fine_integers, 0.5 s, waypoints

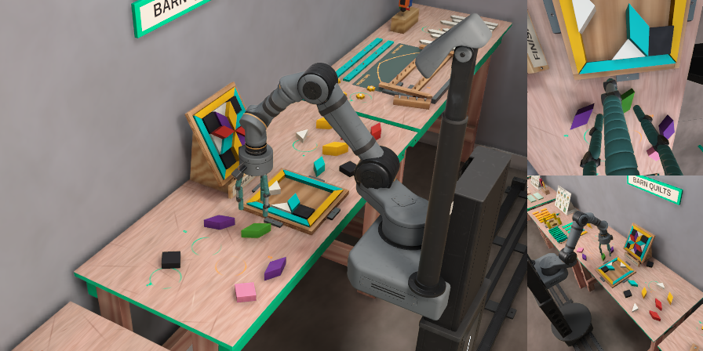R 551 -25 79, 0 0 -100, -80 -60 0, 78. Base. Camera -412 1478 1377, 44 -71 -55, -85 -53 0
55097,-2545,7908,28129,-13980,-44,7813,0,0,0

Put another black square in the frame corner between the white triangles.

63311,14978,7853,30072,-9188,-14,7811,6,-9,0
